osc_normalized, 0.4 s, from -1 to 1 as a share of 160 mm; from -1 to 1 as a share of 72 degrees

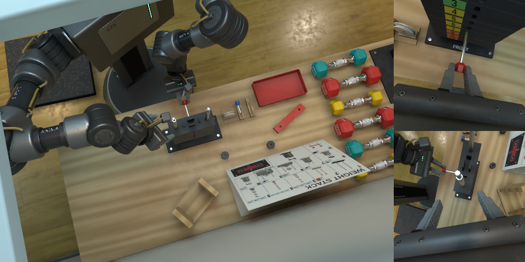R 459 -141 324, 0 42 -91, 100 0 0, 72. L 387 1 117, 46 -21 -86, -41 -91 0, 19. Base. Camera 675 -189 1311, -14 12 -98, 65 76 0

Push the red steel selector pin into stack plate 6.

[0.000, 0.000, 0.000, 0.000, 0.000, 0.000, -0.31, 0.069, -0.030, 0.000, 0.000, 0.000, 0.000, 1.00, 0.000, 0.000, 0.000]
